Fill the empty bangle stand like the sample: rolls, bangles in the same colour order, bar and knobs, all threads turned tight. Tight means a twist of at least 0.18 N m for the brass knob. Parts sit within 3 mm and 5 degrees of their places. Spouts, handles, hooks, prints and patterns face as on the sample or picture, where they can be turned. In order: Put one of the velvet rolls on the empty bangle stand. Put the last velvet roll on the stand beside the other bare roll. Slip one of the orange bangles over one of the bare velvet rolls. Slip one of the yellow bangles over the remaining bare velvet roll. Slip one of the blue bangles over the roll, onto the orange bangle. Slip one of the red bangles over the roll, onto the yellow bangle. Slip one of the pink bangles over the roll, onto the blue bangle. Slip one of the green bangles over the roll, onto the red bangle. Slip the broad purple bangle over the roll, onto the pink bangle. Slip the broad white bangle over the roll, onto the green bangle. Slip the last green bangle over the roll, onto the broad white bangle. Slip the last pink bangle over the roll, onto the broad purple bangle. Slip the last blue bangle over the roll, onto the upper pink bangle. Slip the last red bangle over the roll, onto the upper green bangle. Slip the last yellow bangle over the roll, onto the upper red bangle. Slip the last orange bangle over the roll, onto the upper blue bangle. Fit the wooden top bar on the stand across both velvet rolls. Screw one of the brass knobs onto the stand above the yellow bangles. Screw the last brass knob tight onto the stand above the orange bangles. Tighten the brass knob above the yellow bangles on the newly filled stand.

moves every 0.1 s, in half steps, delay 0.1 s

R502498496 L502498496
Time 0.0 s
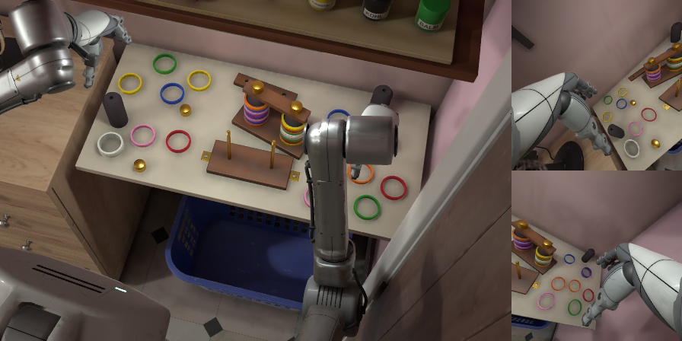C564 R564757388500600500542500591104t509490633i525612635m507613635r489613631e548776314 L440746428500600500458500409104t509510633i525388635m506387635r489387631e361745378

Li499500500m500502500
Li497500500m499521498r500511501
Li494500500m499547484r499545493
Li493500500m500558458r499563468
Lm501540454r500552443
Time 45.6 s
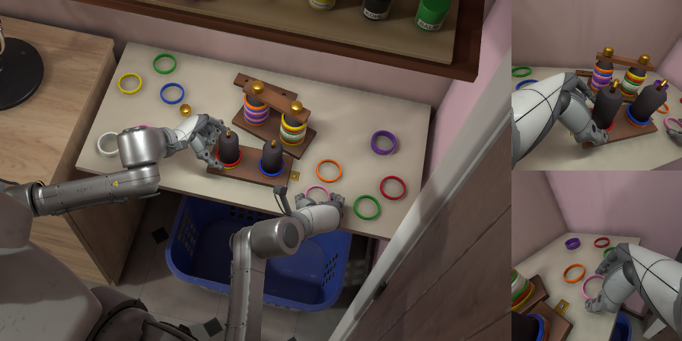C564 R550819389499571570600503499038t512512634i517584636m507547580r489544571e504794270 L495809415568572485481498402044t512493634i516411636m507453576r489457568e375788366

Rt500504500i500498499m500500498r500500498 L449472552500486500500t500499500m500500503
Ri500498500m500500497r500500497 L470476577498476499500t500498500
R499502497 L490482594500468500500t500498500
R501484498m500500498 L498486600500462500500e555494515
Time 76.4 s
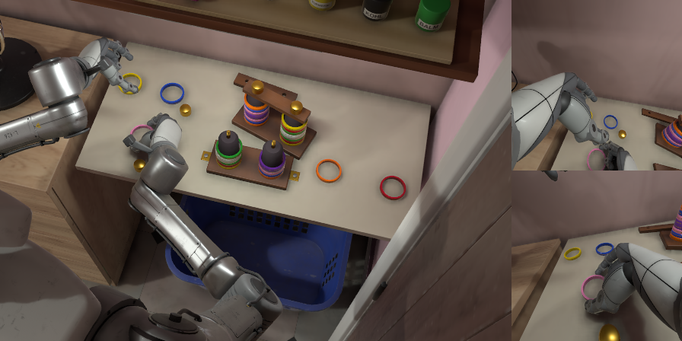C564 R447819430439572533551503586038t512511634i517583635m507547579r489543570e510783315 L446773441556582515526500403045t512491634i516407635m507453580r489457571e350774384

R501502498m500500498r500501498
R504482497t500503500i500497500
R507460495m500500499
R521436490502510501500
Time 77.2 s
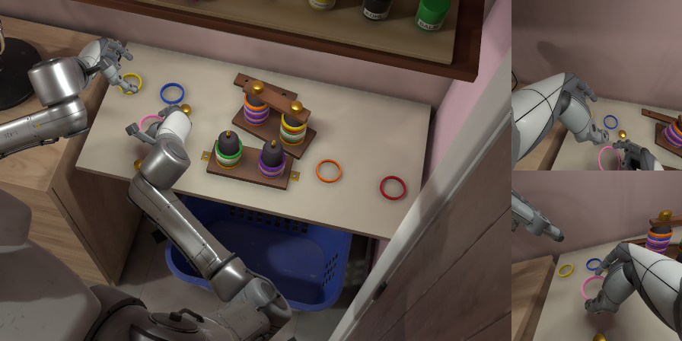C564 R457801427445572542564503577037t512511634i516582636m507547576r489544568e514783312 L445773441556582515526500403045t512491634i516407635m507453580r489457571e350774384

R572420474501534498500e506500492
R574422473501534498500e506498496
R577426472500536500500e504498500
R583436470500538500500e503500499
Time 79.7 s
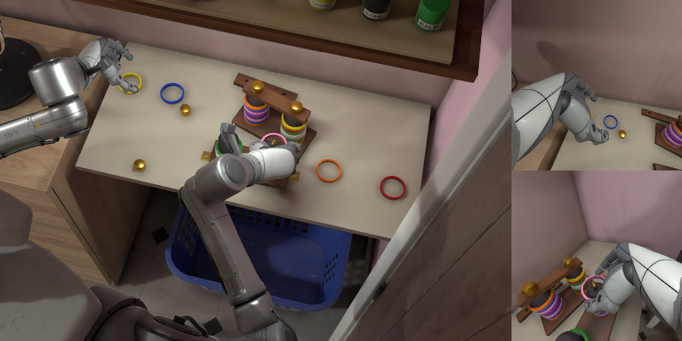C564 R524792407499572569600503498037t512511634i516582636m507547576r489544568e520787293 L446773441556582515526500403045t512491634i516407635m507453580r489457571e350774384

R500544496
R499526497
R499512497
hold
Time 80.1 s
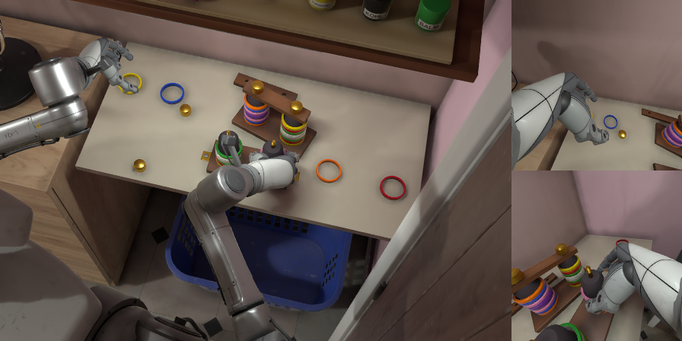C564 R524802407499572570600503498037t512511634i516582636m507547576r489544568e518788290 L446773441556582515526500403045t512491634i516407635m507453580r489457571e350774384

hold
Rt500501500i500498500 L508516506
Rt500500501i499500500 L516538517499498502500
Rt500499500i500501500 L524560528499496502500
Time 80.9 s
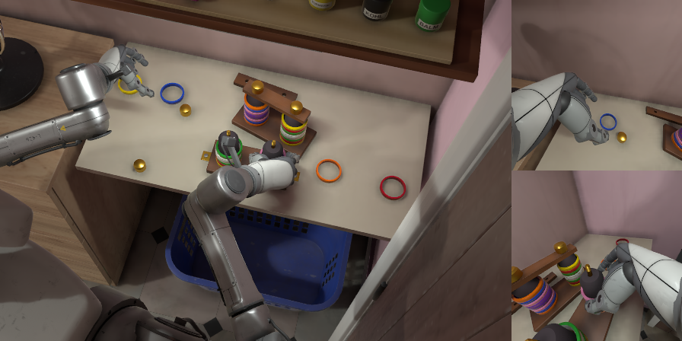C564 R524802407499572569600503498039t512510634i516583636m507547576r489544568e518788290 L452790449554583515528499404045t512491634i516407635m507453580r489457571e356777382

R503476459i500509500m500500502r500500502 L529580535500494500500e542510497
R523478447501506498500t500498500m500500503r500499503 L522568527500496500500
R550484447501514498500t500501500m500500503e515498467 L517556520500496500500
R575498467500524500500t500502500m500500502e515494488 L513546514
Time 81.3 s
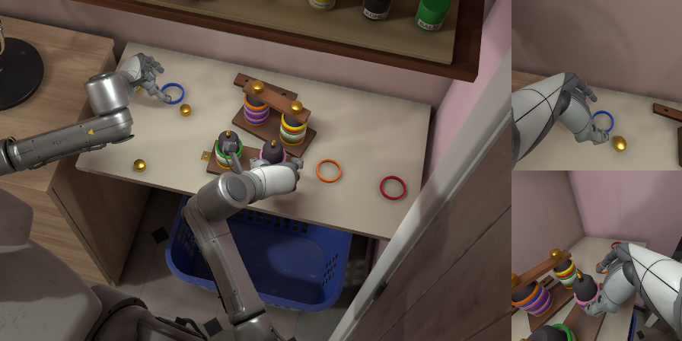C564 R526797400501572570600503497048t511505634i516592636m507547578r489544570e519788284 L459807457554583516532498405045t512491634i516407635m507453580r489457571e364779381

R593512489500530500500t501503500r500500501e513492509 L509538509
R601516500500532500500m500500501e513492522 L504522506500498500500
R603518501500532500500e512492529
R603516501500532500500e512490533
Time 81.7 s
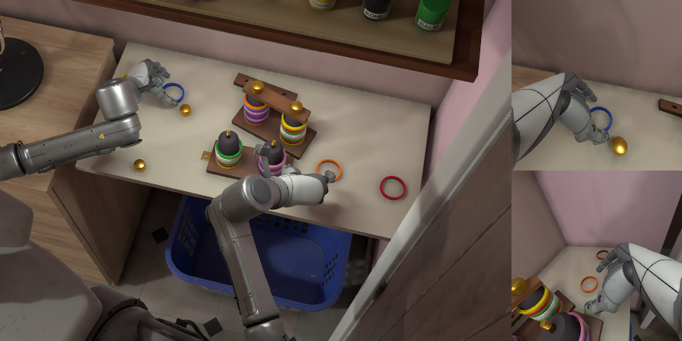C564 R546799396514572568597503477046t512508634i516593636m507547580r489543571e523787284 L461815460553583517533498406045t512491634i516407635m507453580r489457571e367780380

R604516499500534500500e513488540
R603516501498534499500e516486544
R600516502498532499500e516482548
R600516502501532498500e517480551
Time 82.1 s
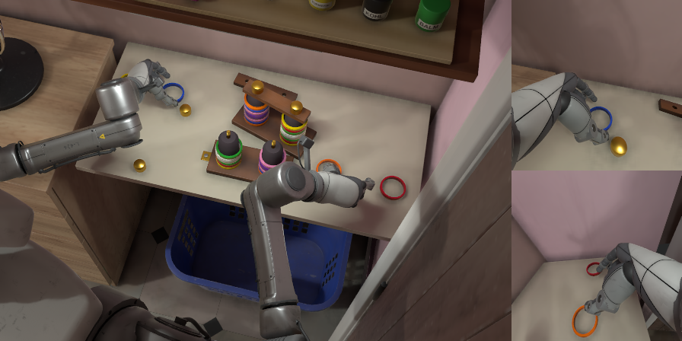C564 R569803396529572563589503455045t512509634i516593636m507547580r489543571e526784291 L461815460553583517533498406045t512491634i516407635m507453580r489457571e367780380

R594520501501532498500e515478555
R574528500500528500500
R550534499500524500500
R530538498501520498500
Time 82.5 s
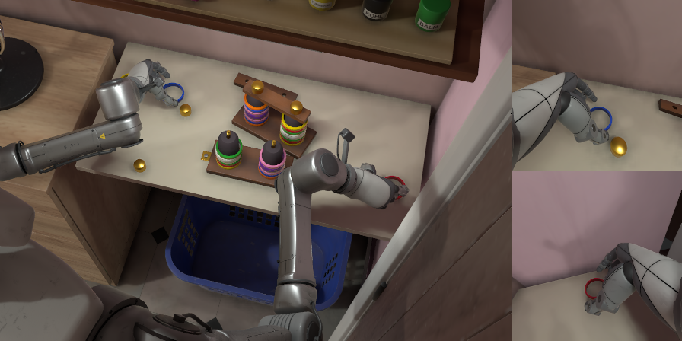C564 R589808396542572555577503436045t512509634i516593636m507547580r489543571e529780300 L461815460553583517533498406045t512491634i516407635m507453580r489457571e367780380

R517534497499514497500
R505520498
R501504498500502500500
hold
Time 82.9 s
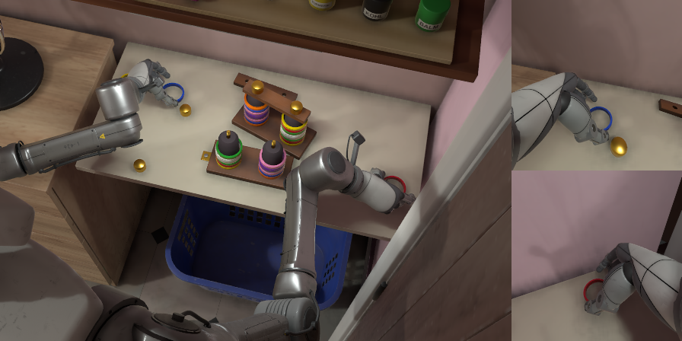C564 R594815396549572550570502429045t512509634i516593636m507547580r489543571e527780306 L461815460553583517533498406045t512491634i516407635m507453580r489457571e367780380

hold
R498498499
hold
R497498501 L498500499
L497498501
R497498501
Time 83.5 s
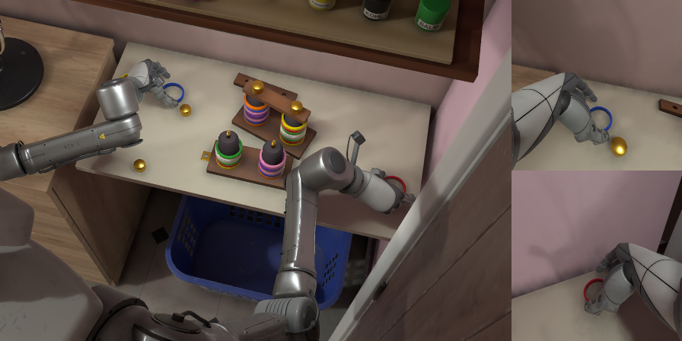C564 R594816396548572550570502428045t512509634i516593636m507547580r489543571e527779306 L461815460553583517533498406045t512491634i516407635m507453580r489457571e367780380

L498498499
hold
hold
L498506499t500499500i500503500
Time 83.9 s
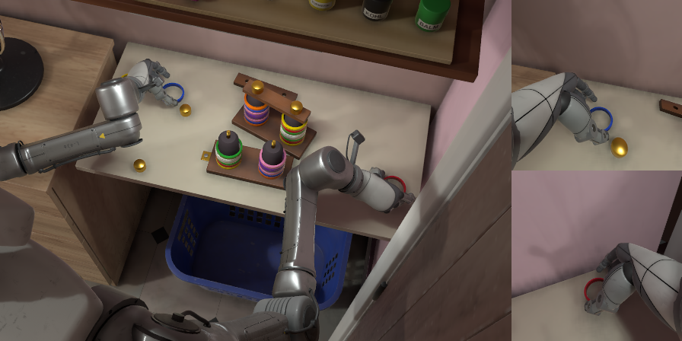C564 R594816396549572550570502428045t512509634i516593636m507547580r489543571e527779306 L461815460553583517533498406045t512491634i516407635m507453580r489457571e367780380

L500516500t501497500i500505500
L500518500i500505500
L500514500i500505500
L497508501t500502500i500505500
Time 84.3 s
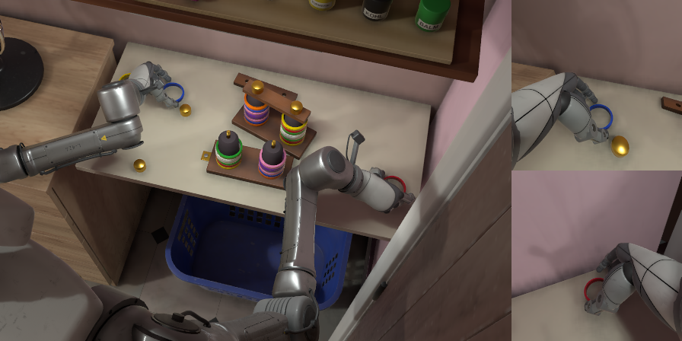C564 R594816396548572550570502428045t512509634i516593636m507547580r489543571e527779306 L461819461553583517533498406040t512489634i516412635m507453580r489457571e368781380

Li500505500
R498498499 Li500505500
Lt500499500i500502500m500500499r500500499
Lm500500498r500500498
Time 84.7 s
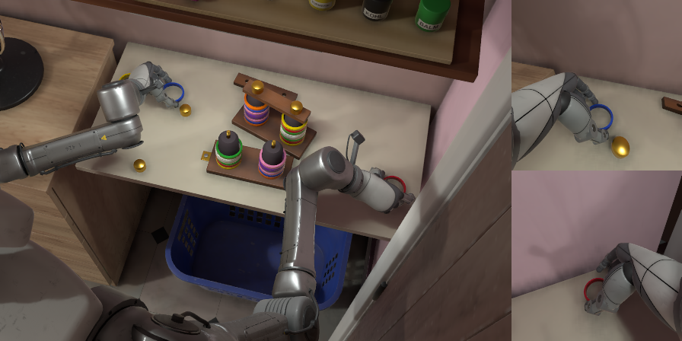C564 R594816396548572550570502428045t512509634i516593636m507547580r489543571e527779306 L461819461553583516533497406039t512490634i516417636m507453580r489457571e368780380

Lt500497500i500502500m500500497r500500497
Lm500500497
L497500496t500497500r500499498
L499482497
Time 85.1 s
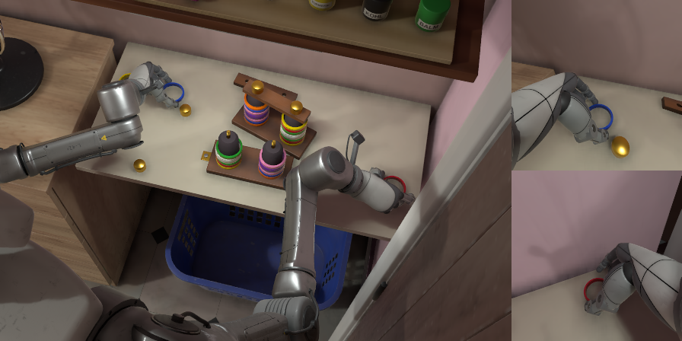C564 R594816396548572550570502428045t512509634i516593636m507547580r489543571e527779306 L461819461553583516533497406039t512490634i516416636m507453577r489457568e368781380

L503458495
L516434486503510499500e495484522
L530426473503520499500e494478530
L545420460500526500500e501476534
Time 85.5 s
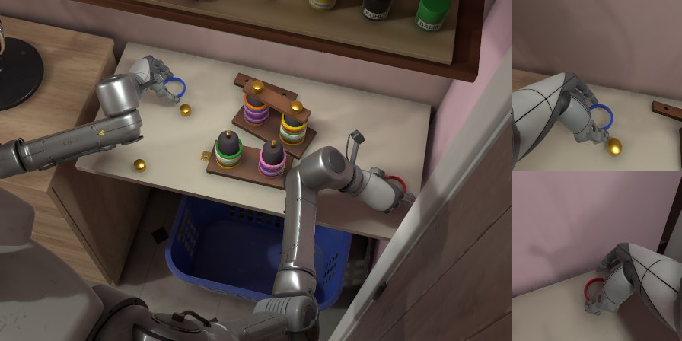C564 R594816396548572550570502428045t512509634i516593636m507547580r489543571e527779306 L463809459554583515529498404038t512489634i516416636m507453576r489456567e367779381

L555420454498532499500e509474536
L559420451500534500500e513470540
L559418449500536500500
L559420449500536500500
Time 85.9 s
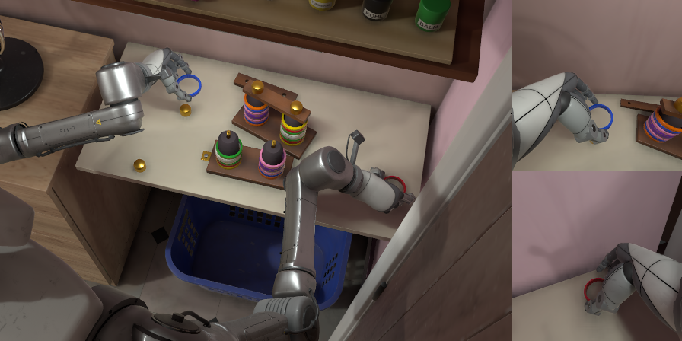C564 R594816396549572550570502428045t512509634i516593636m507547580r489543571e527779306 L475793449556583503507499400038t512489634i516416636m507453576r489456567e368774388

L562424449498536499500
L568436442498536499500
L574448439500538500500e543464535
L578464434500538500500e547468531
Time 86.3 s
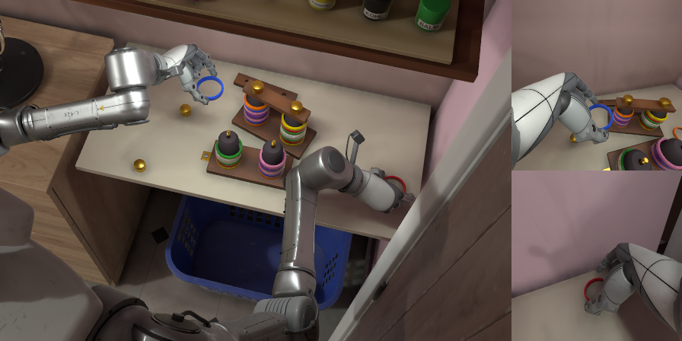C564 R594816396549572550570502428045t512509634i516593636m507547580r489543571e527779306 L489778437555583487480498402038t512489634i516416636m507453576r489456567e374768396

L582480432498538499500e554474521
L583500430498536499500e558484509
L584512433500536500500e561486504
L581518434500534500500e561488500
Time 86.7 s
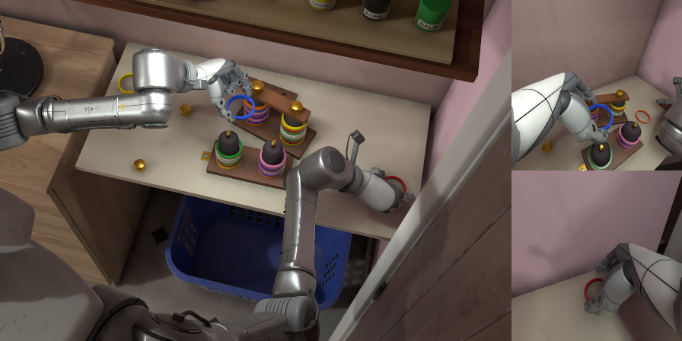C564 R594816396548572550570502428045t512509634i516593636m507547580r489543571e527779306 L507776422549583473454498411038t512489634i516416636m507453576r489456567e385762401

L575520437499530497500e558488496
L558518449499524497500e547492495
L538512465501516498500
L518504482501508498500
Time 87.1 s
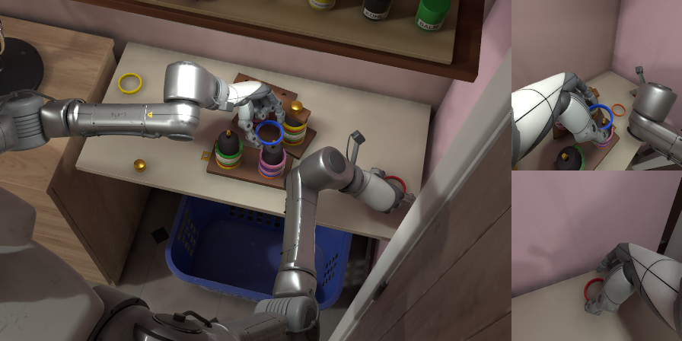C564 R594816396548572550570503428045t512509634i516593636m507547580r489543571e527779306 L522780409542583463437498423038t512489634i516416636m507453576r489456567e397760400

hold
L498500499498500499500
hold
hold
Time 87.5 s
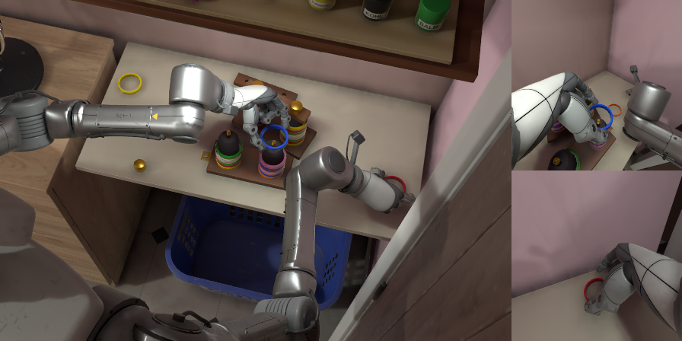C564 R594816396548572550570502428045t512509634i516593636m507547580r489543571e527780306 L523781408542583462435498424038t512489634i516416636m507453576r489456567e399760400

hold
L496516498
L496534498
L496550498
L496556498
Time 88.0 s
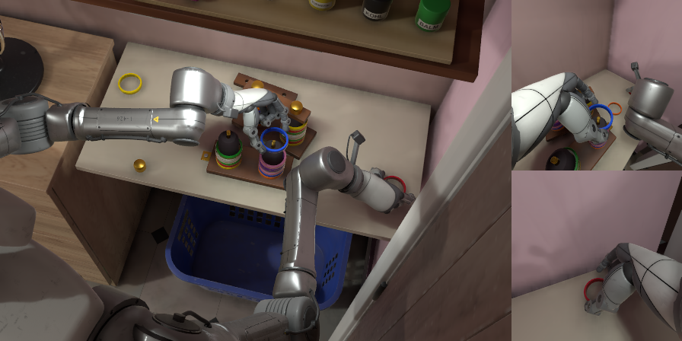C564 R594816396548572550570503428045t512509634i516593636m507547580r489543571e527780306 L523784408542583462435498424038t512489634i516416636m507453576r489456567e399762398

L496556500
L498550499
L498536499
L496522498
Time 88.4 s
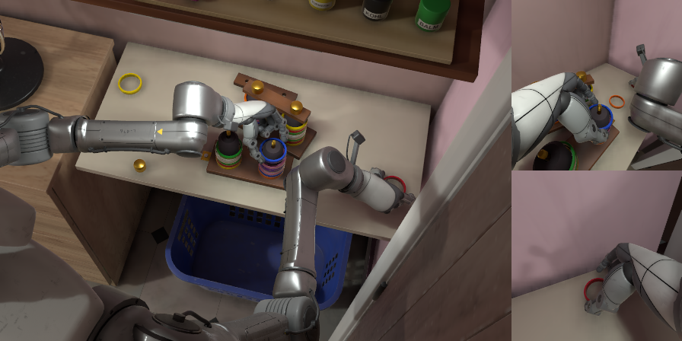C564 R594816396548572550570503428045t512509634i516593636m507547580r489543571e527780306 L523796408542583462435498424038t512489634i516416636m507453576r489456567e398766394

L496508498
hold
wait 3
L496498500
hold
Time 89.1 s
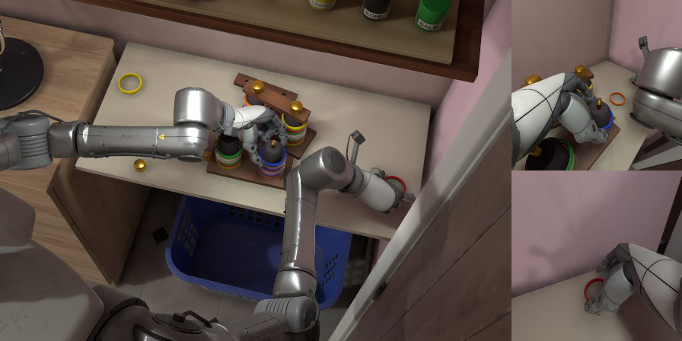C564 R594816396548572550570503428045t512509634i516593636m507547580r489543571e527780306 L523800408542583462435498424038t512489634i516416636m507453576r489456567e398767393

hold
hold
R496506498t500502500i500498500 Lt500498500i500502500
R496514498t501503500i500496500 Lt500499500i500501500
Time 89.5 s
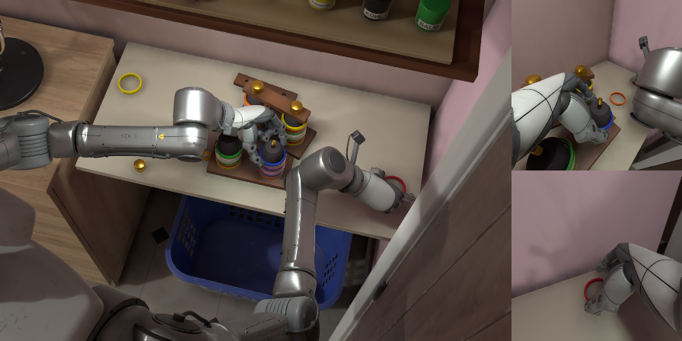C564 R594816396548572550570503428045t512509634i516593636m507547580r489543571e527780306 L523800408542583462435498424038t512489634i516416636m507453576r489456567e398767393

R497516496 Lt500501500i500499500
R497514496t501503500i500496500 Li500499500
Rt500498500i500496500 L498490499t500502500i500498500
R496506498i500496500 L498480499e503486513
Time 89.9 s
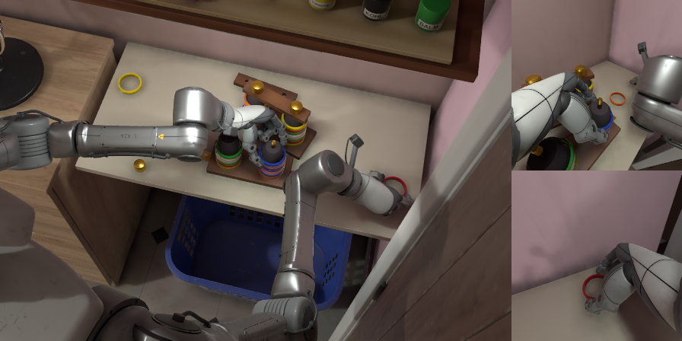C564 R594819396549572550570503428040t512512634i516588636m507547580r489543571e526780306 L523799408542583462435498424040t512490634i516415636m507453576r489456567e398767393

Ri500495500 L497466501t499504500i500495500m500500501r500500501
Ri500495500 L492454503i500493500m500500502r500501502
Rt499500500i500498500 L474442507502496501500t500501500m500500503r500501503
Rt500501500m500500498r500500498 L452440514501490503500t500499500
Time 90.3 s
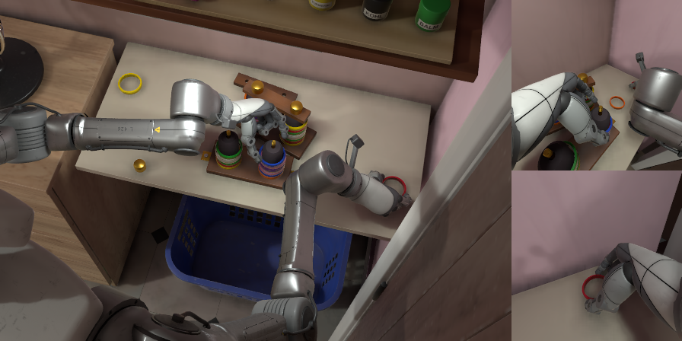C564 R594819396548572550570503428038t512511634i516584636m507547580r489543571e526780306 L522792409542583463436498424046t511494634i516409636m507453578r489456569e397765396

Rt500503500i500498499m500500497r500500497 L426462521500482504500t500498500r500500502
R496500498i500497499m500500497 L405492523500478504500t500498500
R495482497m500500498 L398508524500474504500m500500501e419522492
R491458500 L396512523501474507500
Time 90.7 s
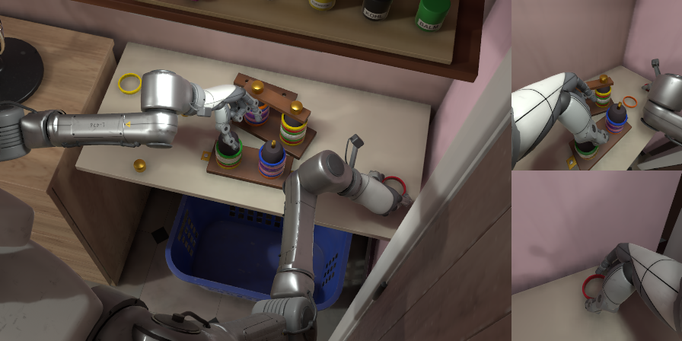C564 R594819396548572550570503428038t512512634i516584635m507547577r489543569e526780306 L506786414544584469447497415045t512492634i516407636m507453580r489457571e386766397

R474436502500492500500e511498492 L395512525501474507500
R454426506500482500500e510500480 L396512528502474505500
R436424508500474500500e503504477 L399514531502472505500
R422426512500472500500e499506479 L403518540501472507500
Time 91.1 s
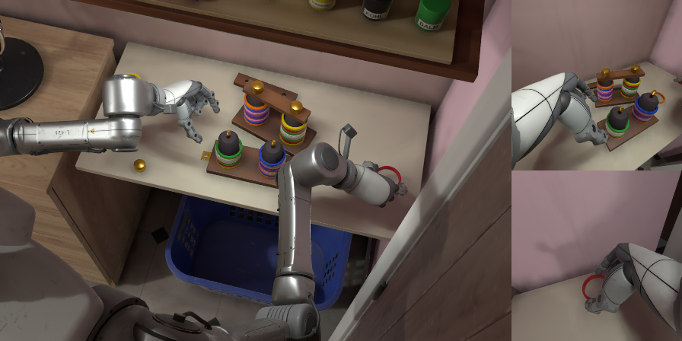C564 R587805397544572554576503435038t512511634i516584635m507547576r489543568e527780303 L484788420546586479465496406045t512492634i516407636m507453580r489456571e369770394

R417426514501470498500e498506486 L407522549501472507500
R418428515501470498500e500504491 L413524557501472507500
R418426515500470500500e501500498 L419526562501472507500
R417428514500470500500e502498505 L426526566504472506500
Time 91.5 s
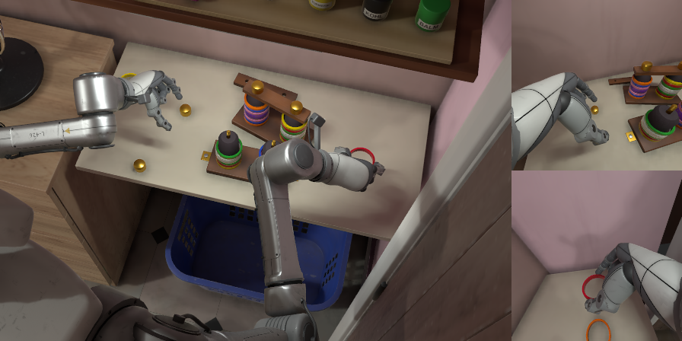C564 R569790400532572562588503452038t512511634i516584635m507547576r489543568e527782298 L465793431546588489485495401045t512492634i516407636m507453580r489456571e356771390

R411434515500468500500e498498508 L432528571504472506500
R409442516500466500500e496498512 L436528573502474505500
R401456517500466500500e492500512 L439528576502474505500
R397470517500466500500e487504512 L439528575503474508500
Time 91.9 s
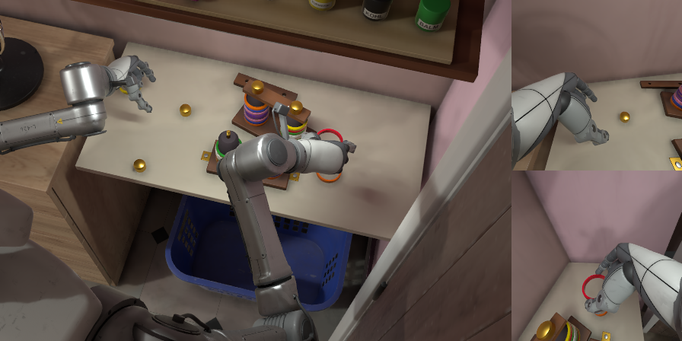C564 R550777404516572568597502474038t512511634i516584635m507547576r489543568e527782299 L450800448543590499505496400045t512492634i516407636m507453580r489456571e349770388

R394486518499466502500e484506510 L440530573503474508500
R393500520501466503500e480508508 L446532567502474505500
R393512520502468501500e478510504 L457536550503476504500
R394518518500468500500e476510503 L470540532503482504500
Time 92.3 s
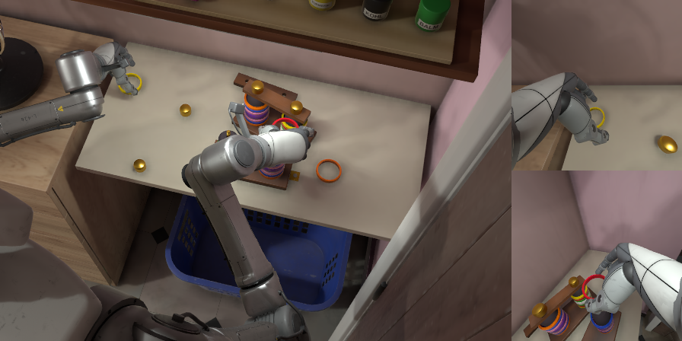C564 R526775408499572569600503498038t512511634i516584635m507547576r489543568e523783301 L438807463539592507524497403045t512492634i516407636m507453580r489456571e349770388

R400520516500470500500e478508504 L481540515503486504500
R406520517501472503500e481506506 L487534507503488504500
R426516514501478503500 L495520502
R449510508500484500500
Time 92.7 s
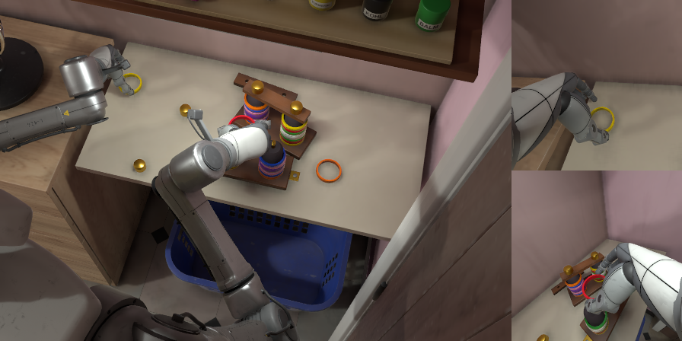C564 R504779412485572568598503519038t512511634i516584635m507547576r489543568e518785302 L434815467536593512533499406045t512492634i516407636m507453580r489456571e351772386

R474504502500490500500
hold
hold
hold
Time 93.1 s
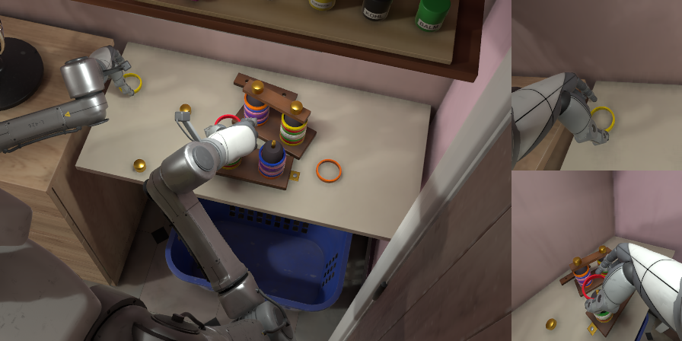C564 R499780413481572567597502524038t512511634i516584635m507547576r489543568e516786303 L434815467536593512533499406045t512492634i516407636m507453580r489456571e351772386

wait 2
R499498497
R500498496 L502498496
hold
L502498496
hold
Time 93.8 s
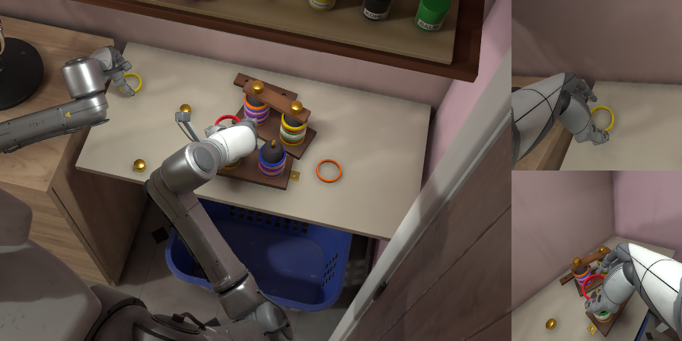C564 R499780413481572567597503525038t512511634i516584635m507547576r489543568e516786302 L434815467536593512533499406045t512492634i516407636m507453580r489456571e351772386

hold
L501496498
R499508497
R499526497
R498542499e500506482
R500554500e501506480
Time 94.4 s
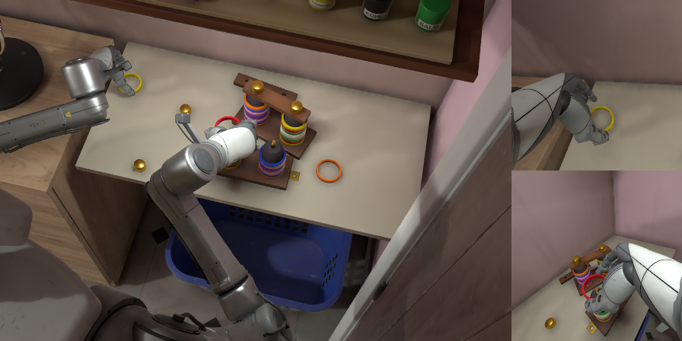C564 R499783413481572567597503525038t512511634i516584635m507547576r489543568e516786301 L434815467536593512533499406045t512492634i516407636m507453580r489456571e351772386

R501558498e500506478
R500556496e497506479
R500544496
R502530496
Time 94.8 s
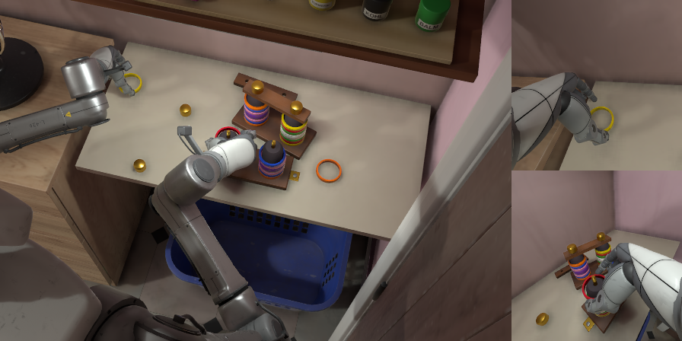C564 R499795413481572567597503525038t512511634i516584635m507547576r489543568e516788297 L434815467536593512533499406045t512492634i516407636m507453580r489456571e351772386

R501516498
hold
hold
hold
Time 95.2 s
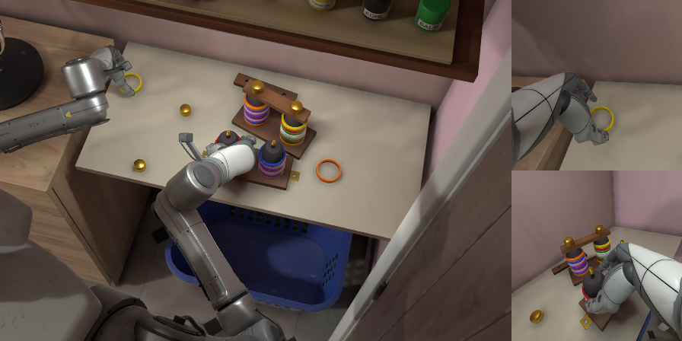C564 R499800413481572567597503525038t512511634i516584635m507547576r489543568e515788295 L434815467536593512533499406045t512492634i516407636m507453580r489456571e351772386

Rt500502500i500499500 L501506498t500498500i500502500
Rt500501500i500500501 L501516498t501496500i500503500
Rt500499500i500501500 L499518497i500503500
L499514497t500497500i500504500
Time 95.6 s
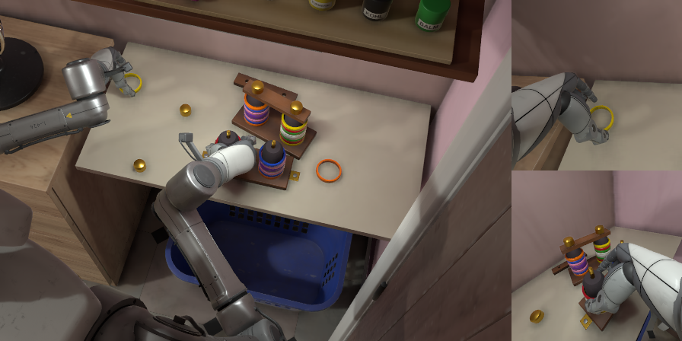C564 R499800413481572567597503524038t512511634i516585635m507547576r489543568e515788295 L434817467536593512533499406043t512490634i516409636m507453580r489456571e352773386

R501492498t500498500i500501499 L498508499t500497500i500504500
R501482498t500498500 Li500504500
R500466496t499496500i500504500 Li500505499
R503450495t500497500i500507501m500500502r500500501e510494516 Li500505499
